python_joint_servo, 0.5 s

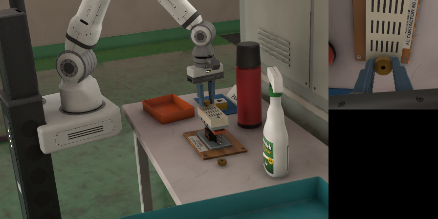R joints 45 22 117 -1 41 -131, 383 -323 930, 0 -1 -100, -100 5 0, 26. Torso joints 481. Camera -471 -1783 1553, 40 84 -36, 89 -46 -8
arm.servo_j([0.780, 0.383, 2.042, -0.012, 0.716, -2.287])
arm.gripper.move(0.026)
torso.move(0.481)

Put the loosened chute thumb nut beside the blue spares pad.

arm.servo_j([0.780, 0.380, 2.036, -0.009, 0.731, -2.932])
arm.gripper.move(0.018)
